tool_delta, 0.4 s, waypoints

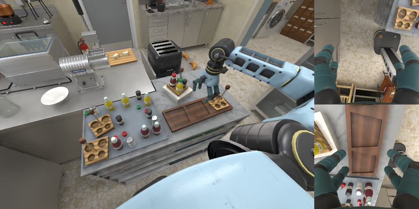R 231 426 403, 1 100 1, 45 0 -89, 72, tips 19 -44 131, 19 44 131, -19 43 131, -19 -43 131. L -464 257 10, 0 100 0, 87 0 50, 112, tips 19 66 131, 19 -66 131, -19 -66 131, -19 66 131. Base. Head -30 52. Camera 614, 0 79 61, 100 0 0

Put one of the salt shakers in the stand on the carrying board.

R351500518501498501501t500499500i500500499m500500500r500500500 L500500500 B500500500 E500500
